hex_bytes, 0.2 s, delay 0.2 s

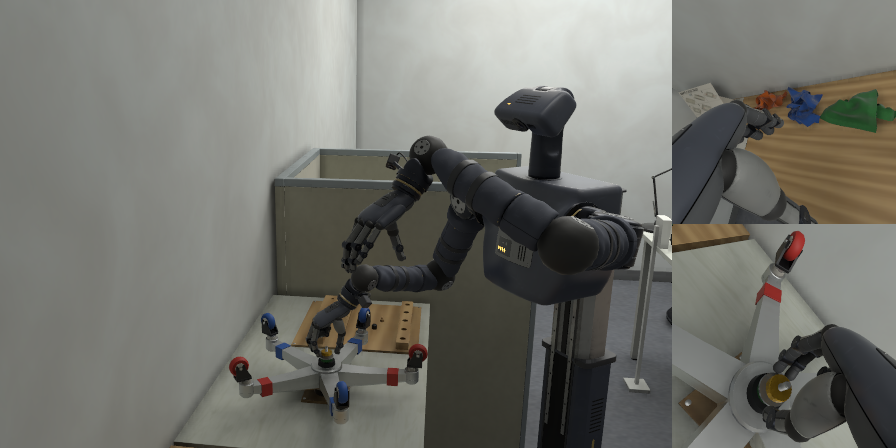R -23 794 1643, 1 100 1, -99 1 -16, 36, tips 15 21 125, 24 72 126, 6 72 126, -10 40 66, -21 39 59. L 74 393 1204, 0 100 0, 90 0 43, 96, tips 15 12 123, 21 -106 124, 4 -106 125, -13 -107 122, -28 -104 102. Base. Camera 1672, 0 26 97, 100 0 0

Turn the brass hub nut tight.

8027FB7FB7F87FA366A02800800800800800800800800800800800800800800800800800800800800800000800800800800800800800800800800800800800800800800800800
